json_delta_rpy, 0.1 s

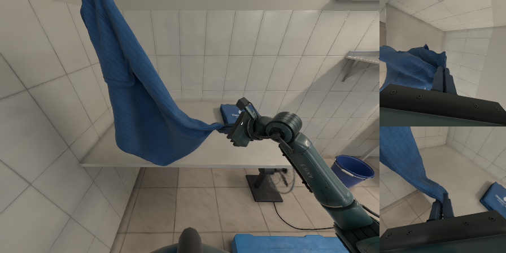R 522 -119 1094, 67 51 -53, 73 -56 39, 4. L 549 244 1515, 74 18 -64, 66 -10 74, 4. Base. Head 0 36. Camera 117 0 1401, 81 0 -59, 0 -100 0

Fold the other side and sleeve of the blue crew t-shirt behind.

{"right": {"position": {"x": 1.2, "y": -6.2, "z": 7.9}, "rotation": {"roll": -1.9, "pitch": -0.7, "yaw": -0.2}, "grip": 0.02}, "left": {"position": {"x": 1.0, "y": 6.3, "z": -6.7}, "rotation": {"roll": 0.3, "pitch": 0.6, "yaw": 0.1}, "grip": 0.01}}
